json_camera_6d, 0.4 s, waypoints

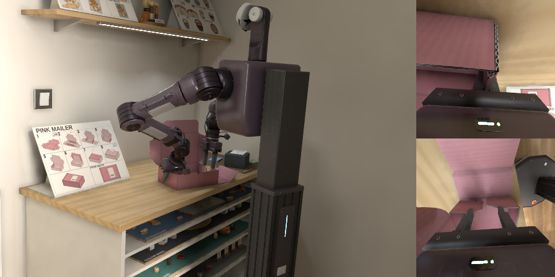R 3 129 2054, -14 98 13, 61 18 -77, 56. L -196 186 1936, -40 71 59, -79 6 -61, 9. Base. Camera 569, 7 -98 -18
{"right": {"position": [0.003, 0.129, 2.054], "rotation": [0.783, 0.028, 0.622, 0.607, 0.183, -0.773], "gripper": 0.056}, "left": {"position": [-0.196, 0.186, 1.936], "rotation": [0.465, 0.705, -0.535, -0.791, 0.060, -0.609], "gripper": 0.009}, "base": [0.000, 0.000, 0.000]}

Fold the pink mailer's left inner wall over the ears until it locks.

{"right": {"position": [0.004, 0.132, 2.053], "rotation": [0.783, 0.028, 0.621, 0.607, 0.182, -0.773], "gripper": 0.056}, "left": {"position": [-0.196, 0.181, 1.936], "rotation": [0.472, 0.708, -0.525, -0.782, 0.061, -0.621], "gripper": 0.000}, "base": [0.000, 0.000, 0.000]}
